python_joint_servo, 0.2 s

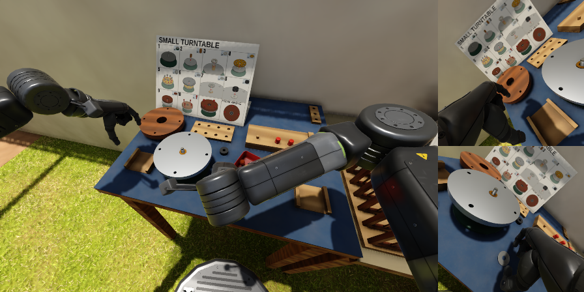R joints 98 10 -97 127 52 -101 115, 367 34 26, 0 0 -100, 100 0 0, 28, tips 16 17 107, 16 76 108, 6 43 74, -10 40 66, -22 39 60. L joints 103 78 -87 111 83 -61 18, 503 347 103, 0 0 -100, -95 30 0, 56, tips 15 1 124, 15 -95 125, 6 -43 74, -10 -40 66, -22 -39 60. Torso joints 186. Base. Head 6 40. Camera 155 11 465, 65 7 -76, 10 -100 -1
right.servo_j([1.717, 0.173, -1.696, 2.214, 0.905, -1.767, 2.014])
right.gripper.move(0.028)
right.move_thumb(0.016, 0.017, 0.107)
right.move_index(0.016, 0.076, 0.108)
right.move_middle(0.006, 0.043, 0.074)
right.move_ring(-0.010, 0.040, 0.066)
right.move_little(-0.022, 0.039, 0.060)
left.servo_j([1.795, 1.355, -1.511, 1.932, 1.441, -1.064, 0.316])
left.gripper.move(0.056)
left.move_thumb(0.015, 0.001, 0.124)
left.move_index(0.015, -0.095, 0.125)
left.move_middle(0.006, -0.043, 0.074)
left.move_ring(-0.010, -0.040, 0.066)
left.move_little(-0.022, -0.039, 0.060)
torso.move(0.186)
base.move(0.000, 0.000, 0.000)
head.move(0.099, 0.702)

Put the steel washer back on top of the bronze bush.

right.servo_j([1.687, 0.168, -1.734, 2.203, 0.858, -1.753, 2.024])
right.move_index(0.017, 0.076, 0.108)
right.move_middle(0.006, 0.043, 0.073)
right.move_little(-0.021, 0.039, 0.060)
left.move_index(0.014, -0.096, 0.125)
left.move_middle(0.006, -0.044, 0.074)
left.move_little(-0.021, -0.039, 0.060)
